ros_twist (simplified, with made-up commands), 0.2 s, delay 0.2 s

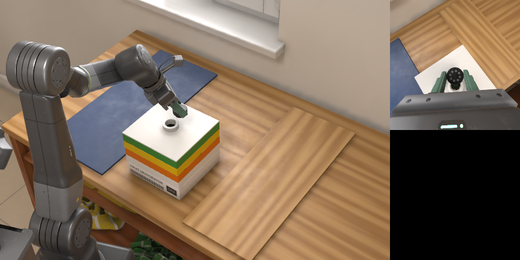R 506 -163 229, 30 -38 -87, -78 -63 0, 41. Base. Camera -714 -621 1352, 69 24 -68, 28 -96 -4

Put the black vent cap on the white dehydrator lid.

twist: {linear: {x: -0.005, y: 0.015, z: -0.036}, angular: {x: 0.00, y: 0.00, z: 0.00}}
gripper: {position: 0.036}
cmd_vel: {linear: {x: 0.000, y: 0.000}, angular: {z: 0.00}}
